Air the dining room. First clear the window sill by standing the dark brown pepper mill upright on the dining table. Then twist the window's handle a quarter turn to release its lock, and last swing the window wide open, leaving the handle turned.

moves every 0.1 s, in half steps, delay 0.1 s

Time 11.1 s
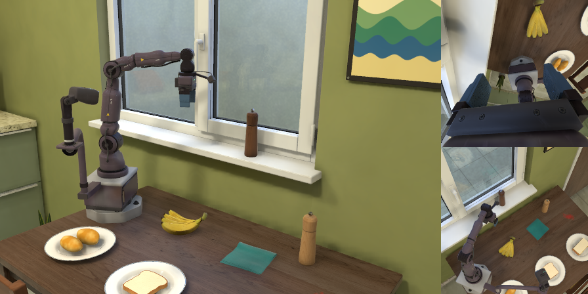C517 R467585669500600500487500401094e394553677

hold
R506500499501498498500
R513500497501496496500
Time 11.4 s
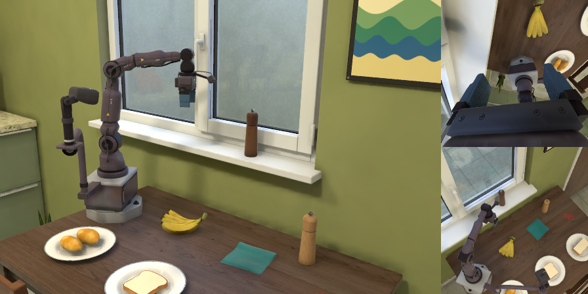C517 R467585669500600500487500401094e394553677

R525502495502492488500
R540504492502486481496
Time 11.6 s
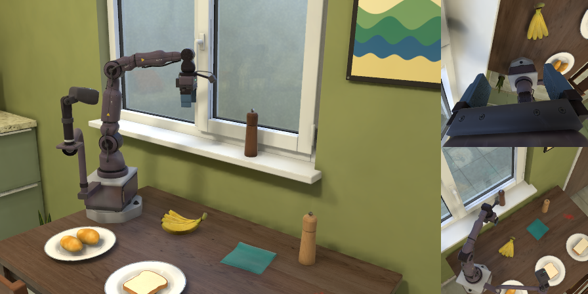C517 R469585669502600501489501401094e395553677

R556506489505482475500
R566506487505478473500
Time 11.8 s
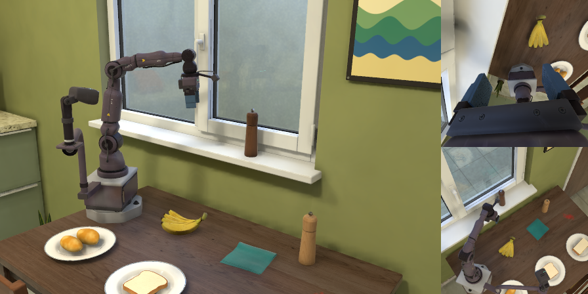C517 R474586668510599502495503400090e396553677

R570504488506476471500
R571504489507476469497
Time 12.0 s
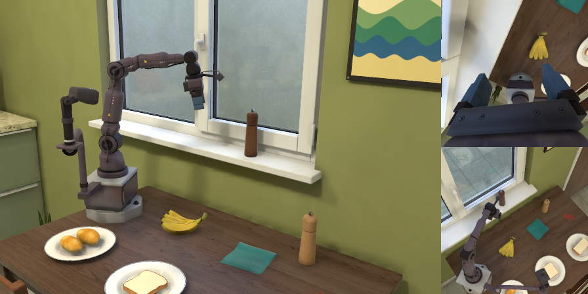C517 R481586667520598505504505400090e398553676

R571504489506478468500
R570504488506478468500
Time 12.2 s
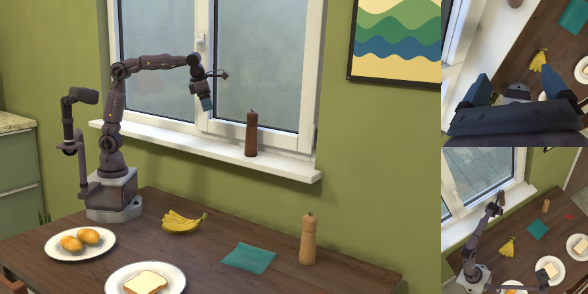C517 R489587665530595510513507401087e401554675

R570504488506476468500
R570504488506476468496
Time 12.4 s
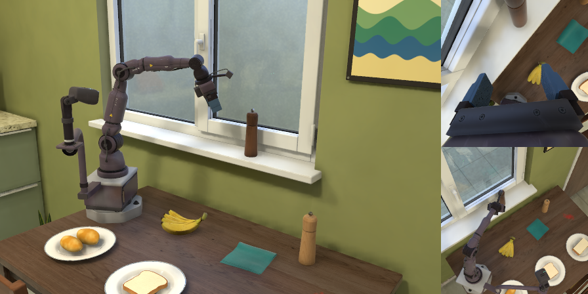C517 R496587664539591515522507403087e404554674

R570502491507476469500
R569502489507476469500
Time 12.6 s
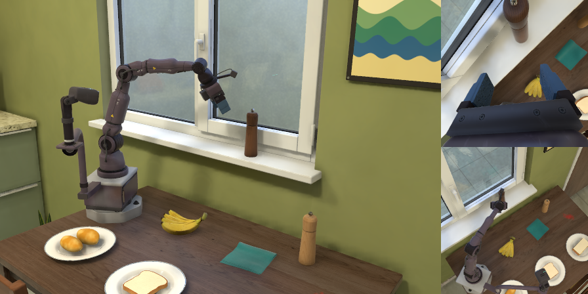C517 R504587663548585521532505405083e408555673

R564502488506478471500
R557502490505482473500
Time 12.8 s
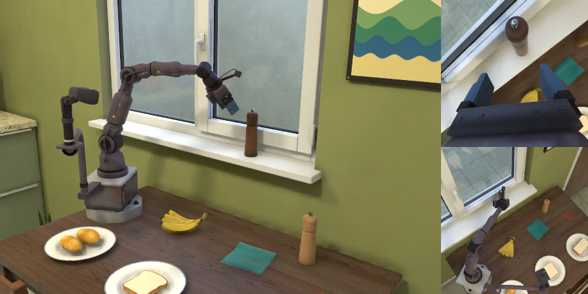C517 R511588661555579528540504409083e412557670

R544502494504486480500
R527500496503490487500
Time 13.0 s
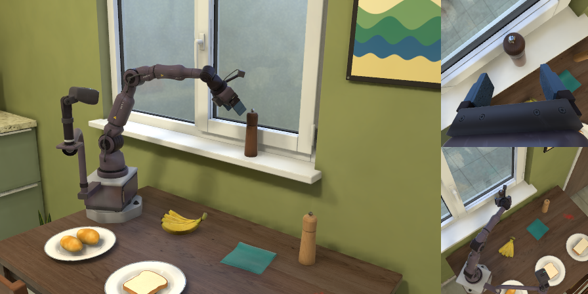C517 R517588661560573533547501411083e416559668

R515500497501494493500
hold
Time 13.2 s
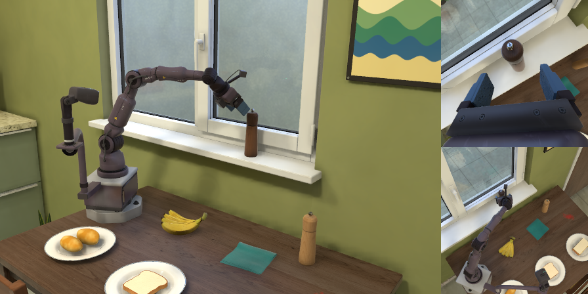C517 R519588660561571535549500413083e418560666

hold
hold
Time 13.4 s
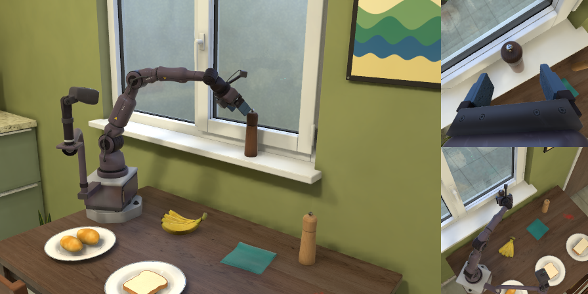C517 R520588660562570535550500413083e419560666

R505508504
R514516509501498498497
R524530518501494498500
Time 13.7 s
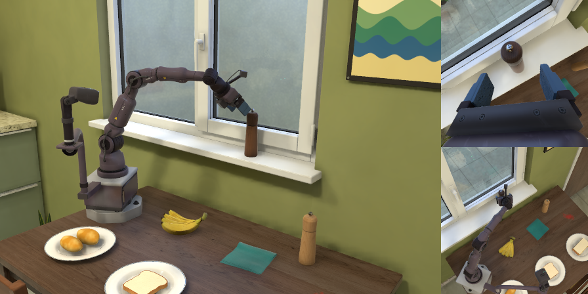C517 R520589660562570535550500413083e419560666

R535540524503494497500
R540546528503494497500
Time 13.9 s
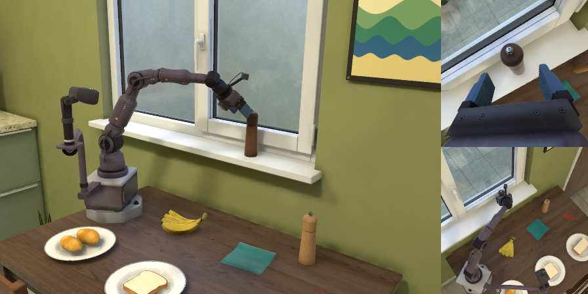C517 R523591662562570537551500414080e421562666

R539546525501494498500
R533538520
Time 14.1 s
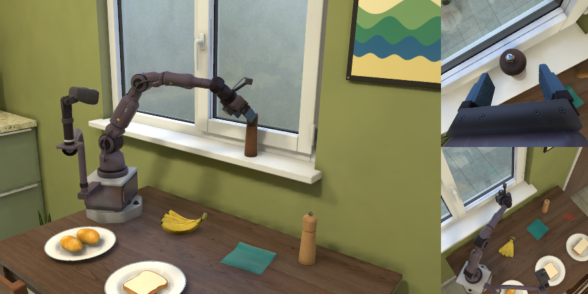C517 R527596665561569539553500415080e424564665

R524528515
R515516510
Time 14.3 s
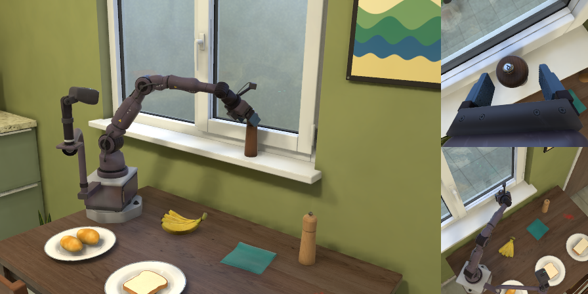C517 R531601667561569540555500416080e428566665

R509508505
R503504503
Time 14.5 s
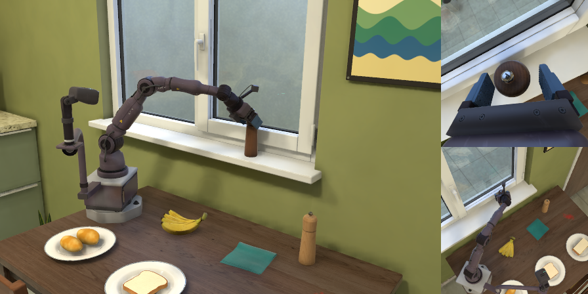C517 R533603668561568540555500416080e429567665

R502502501
hold
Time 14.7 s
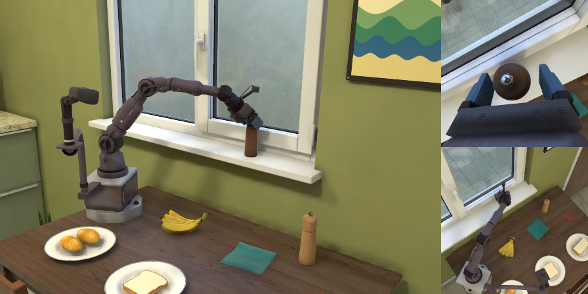C517 R533603669561568540555500416080e430567665

R500500500500498500460
R500500500500498500460
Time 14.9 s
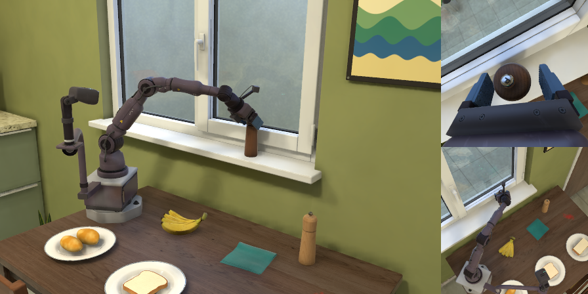C517 R533603669561568540555500416080e430567665

R500500500500500500460
R500500500500500500460
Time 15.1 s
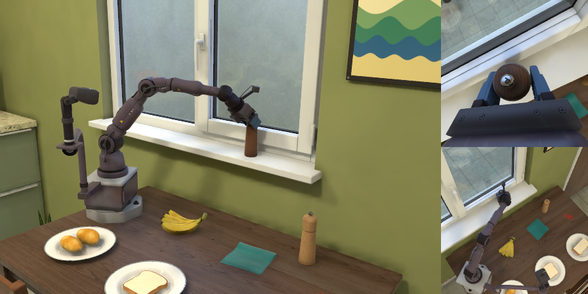C517 R533603669561568540555500417046e430567665

R498500499500500500490
R498500499500500500490
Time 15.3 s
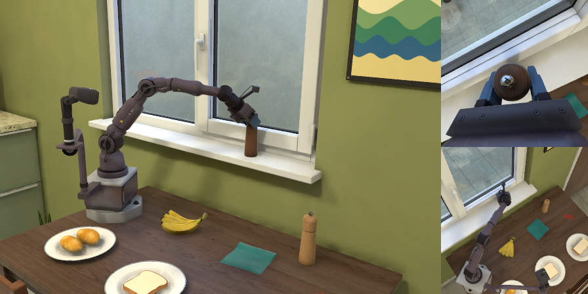C517 R533603669561568541555500417046e430567665

R500500500500500500490
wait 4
R497492495
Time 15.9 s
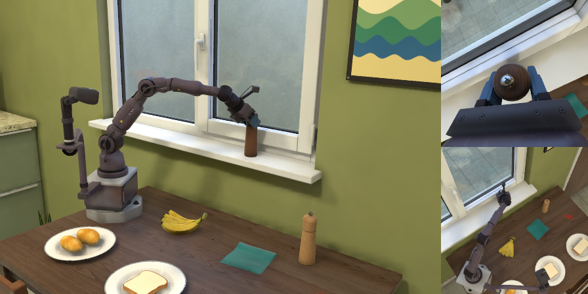C517 R533603669561568541555500417045e430567665

R493482489
R485474474
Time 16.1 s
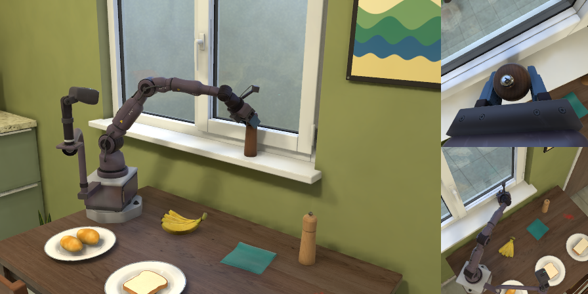C517 R533602668560568541556500417045e430567665

R476472457500498500500
R467476436501496498500
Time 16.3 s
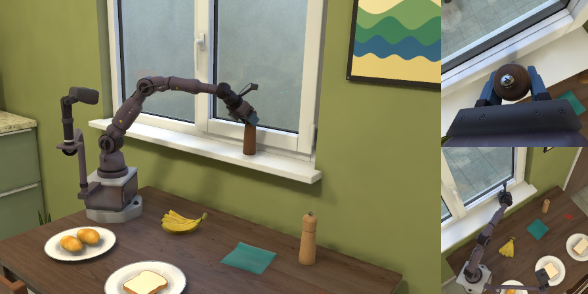C517 R531600665560569541556500417045e429567664

R460484420501494498500
R457500410500492500500
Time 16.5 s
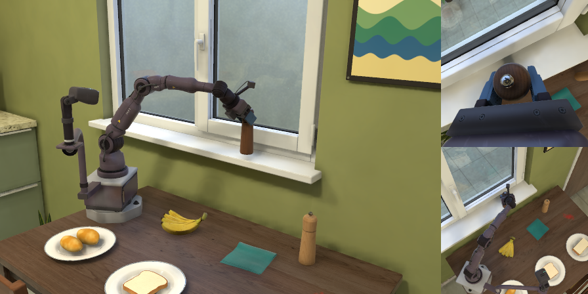C517 R527597657560568542557500418045e427566662

R459512412500492500500
R466534425500492500500
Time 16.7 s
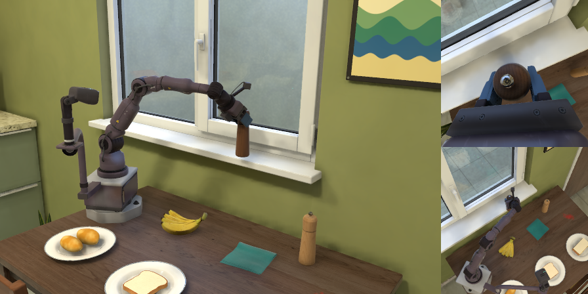C517 R522598648559568544560500420045e425566658

R473554444500492500500
R484580469500494500500
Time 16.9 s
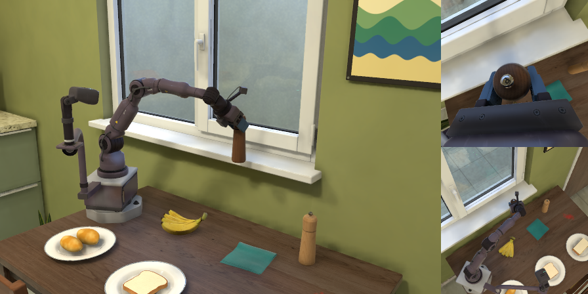C517 R519602640558568546562500421045e424567654

R491598485500494500500
R497606495499494502500
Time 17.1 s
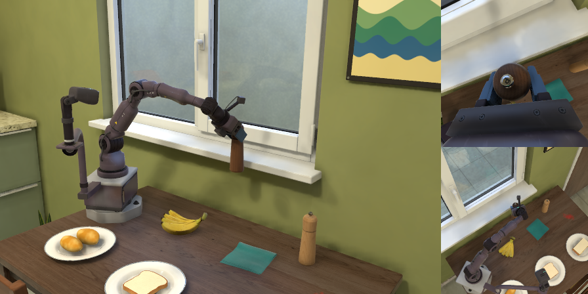C517 R517611638557568547564500423045e424568651

R498610496499494502500
R498612499500494500500
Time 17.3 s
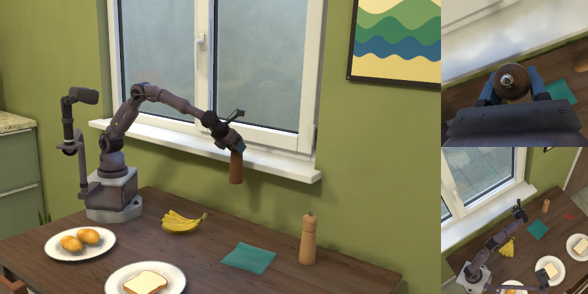C517 R517623637555568548566500424045e426570649

R497612497500494500500
R497610497e529538477
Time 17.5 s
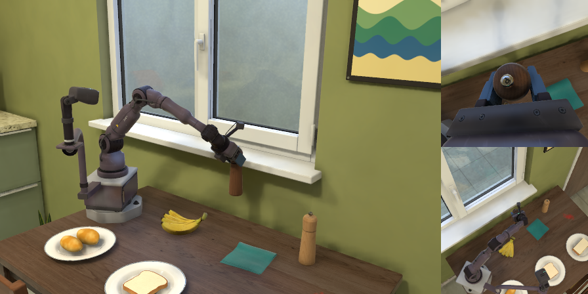C517 R517635637554568549567500426045e428573646

R498610499500496500500
R497606500500496500500
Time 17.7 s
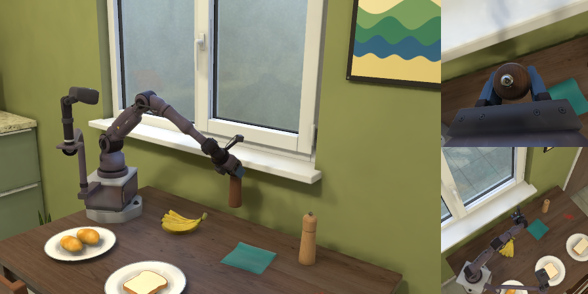C517 R517647637554568550568500427045e431577643

R498598499
R498580499
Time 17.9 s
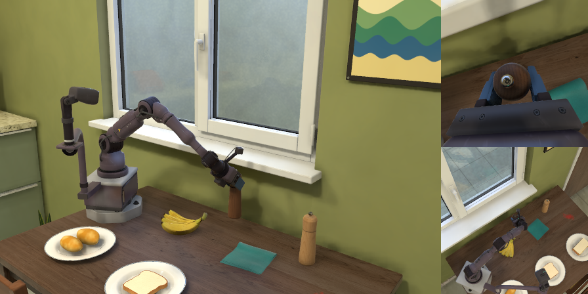C517 R517659637553568551569500428045e434583640

R500562500
R500540500
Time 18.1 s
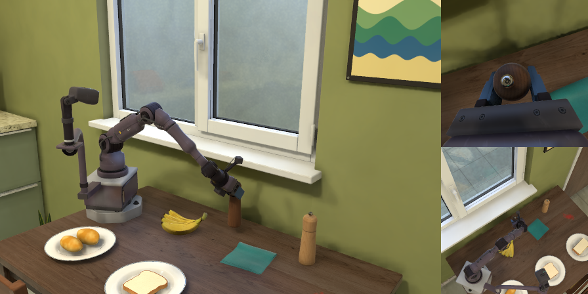C517 R517667636553568551569500428045e436588638

R500522500
hold
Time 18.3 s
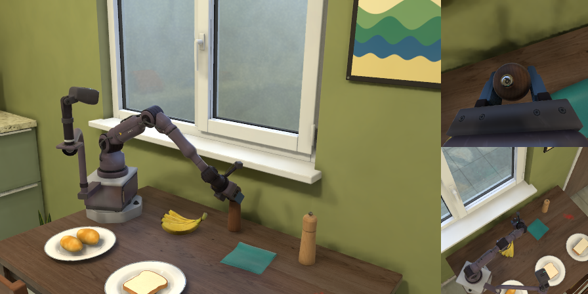C517 R517671637553568551569500428045e437590636

hold
hold
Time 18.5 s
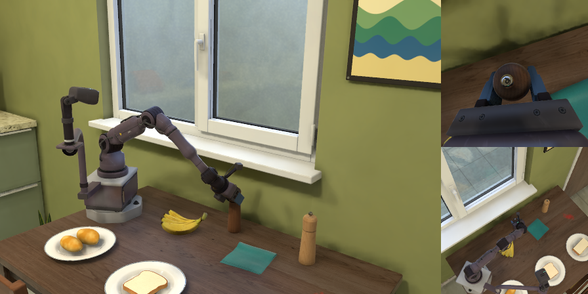C517 R517671637553568551569500428045e438591636

hold
R500500500
R500504500
R500508500
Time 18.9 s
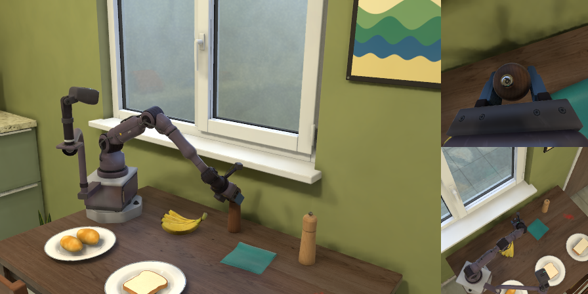C517 R517671637553568551569500428045e438591636

R500510500
R500512500
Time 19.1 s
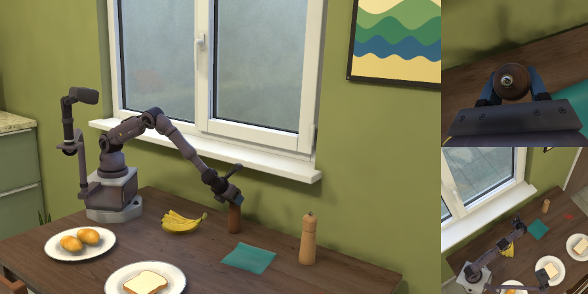C517 R517673637553568551569500428045e438592636

R500512500
R500500500
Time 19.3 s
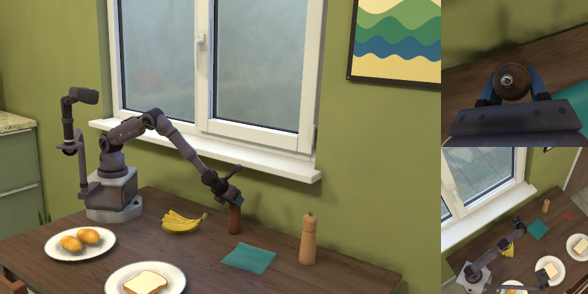C517 R517673637553568551569500428045e438592636

hold
hold
hold
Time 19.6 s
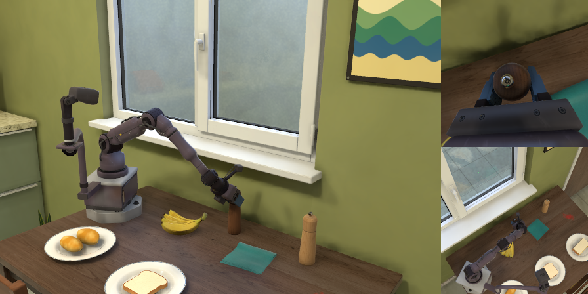C517 R517673637553568551569500428045e438592636

hold
hold
R498500499500500500534
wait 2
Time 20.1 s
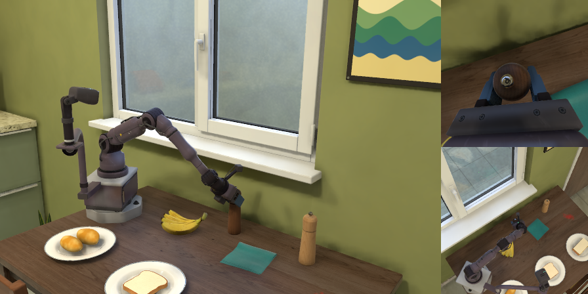C517 R517673637553568551569500428045e438592636

hold
hold
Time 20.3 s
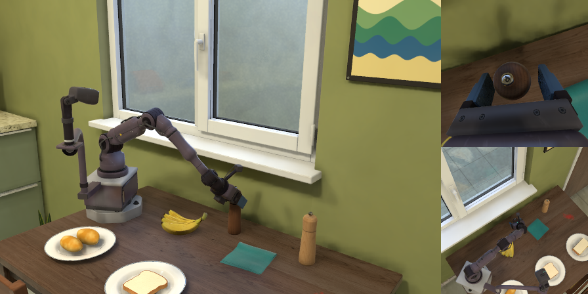C517 R517673636553568551569500428079e438592636

R498494499
R495488496
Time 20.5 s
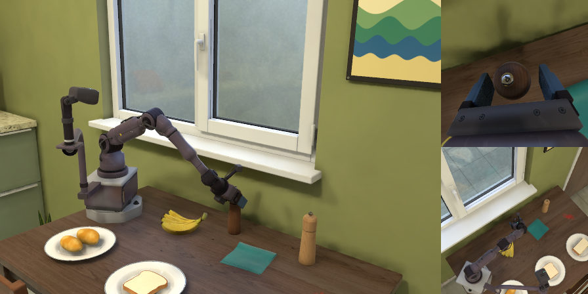C517 R517673636553568551569500428079e438592636

R489476491
R483466486
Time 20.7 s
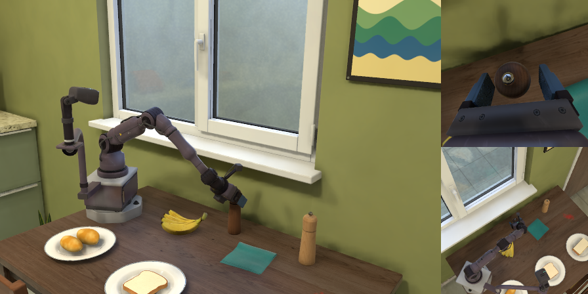C517 R516672636553568551569500428079e437591636

R479448485500498500500
R476434488501496498500
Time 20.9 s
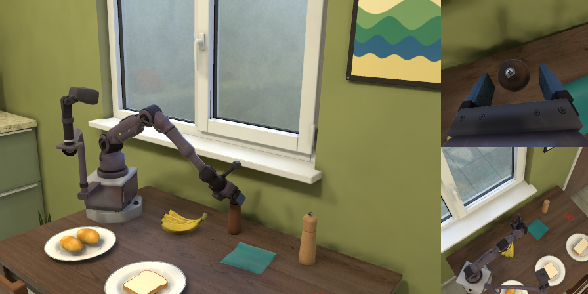C517 R514668635553568551569500428079e436589636

R475420495503496497500
R475410505504496498500
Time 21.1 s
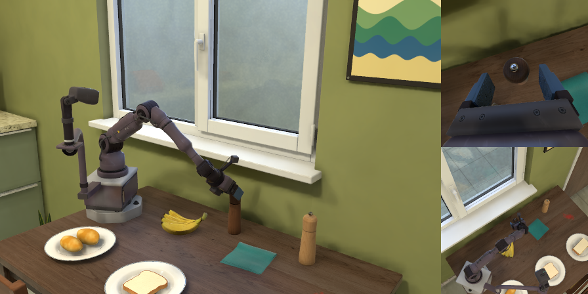C517 R512662633553568552570500429079e432584637

R478404518505494497500
R478400526505494497497
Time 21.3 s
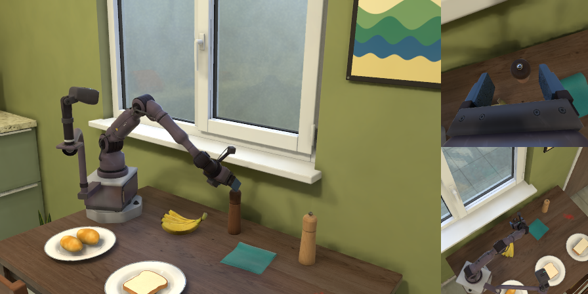C517 R509652634553567553571500430079e428579639

R479396532507492495500
R481396536507492495500
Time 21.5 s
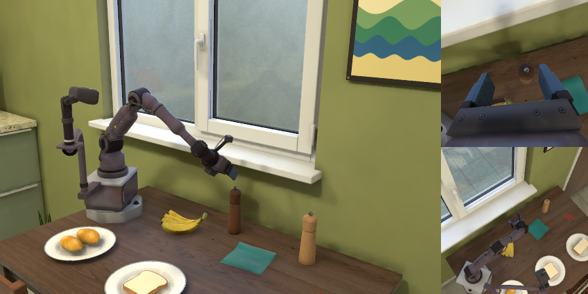C517 R507641636552565555572500431078e424573642

R481396536507492495500
R481396536507492495500
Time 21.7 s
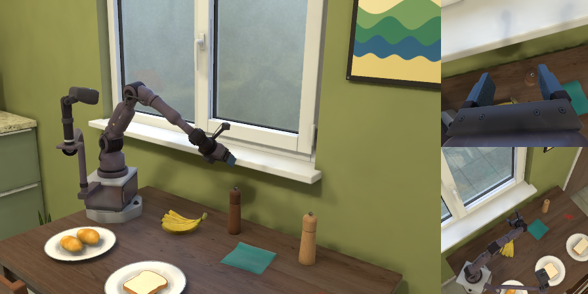C517 R505630640552562558574501433076e420568645

R478398539507492495500
R476400545507492495496
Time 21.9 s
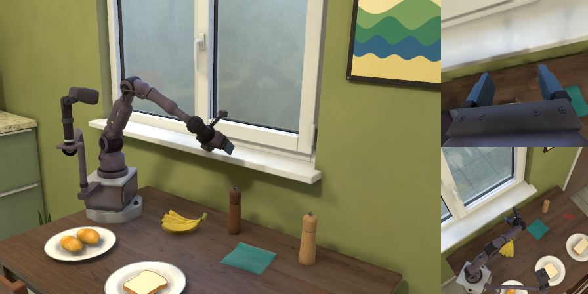C517 R502619644551560561576501435076e416564649

R472404550507492495500
R468410554505492497497
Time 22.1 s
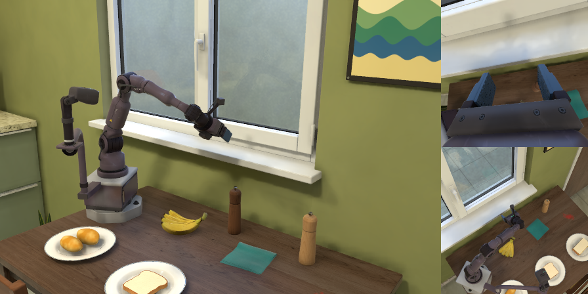C517 R500608649551558564578501437072e412561653

R465416562505494497500
R461420566505494497497
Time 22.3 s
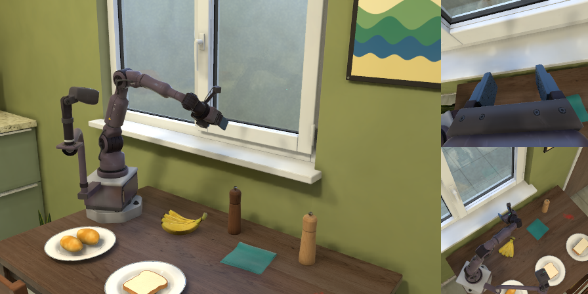C517 R496598654550556566580501440069e408558658

R458422566505494497500
R458422569505494497497
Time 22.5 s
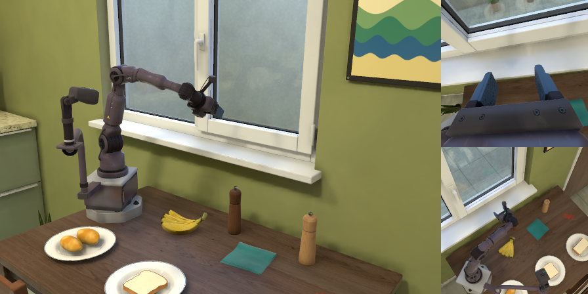C517 R492589661549554568581501441066e403555664

R457422571505494497500
R457424571505494497496
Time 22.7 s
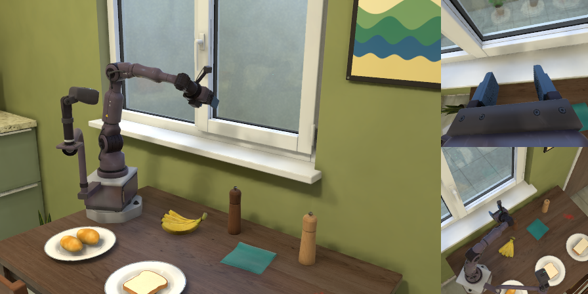C517 R488581669548552570582501443063e397553669

R457424571505494497500
R457424571504494495497
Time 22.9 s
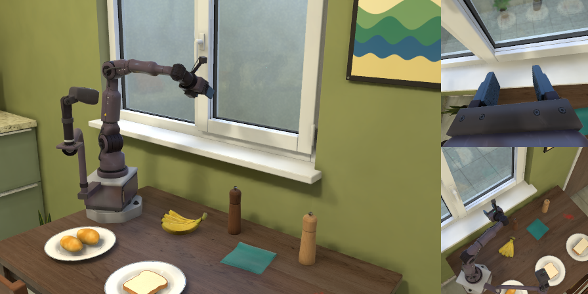C517 R483573676548550572583501444059e393552675

R457422571504494495500
R458422569505494497497
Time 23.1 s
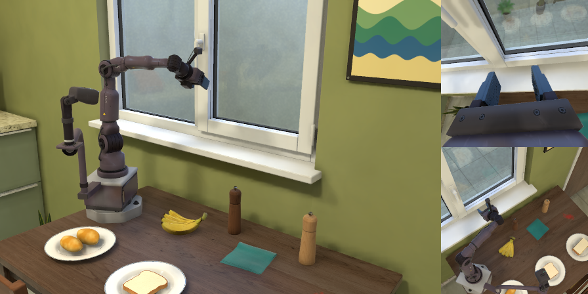C517 R478565684547549574584501446056e388552680

R459426565505494497500
R462432562504494498500
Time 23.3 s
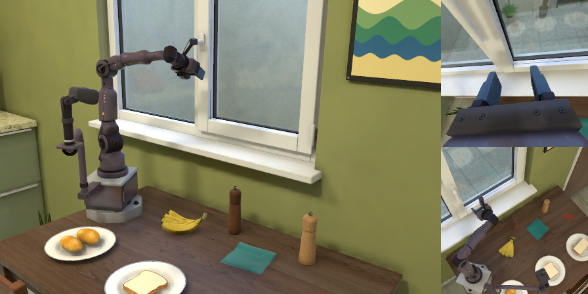C517 R474556691546547575585500448053e385552684

R467442553504496498500
R474454544503496497500
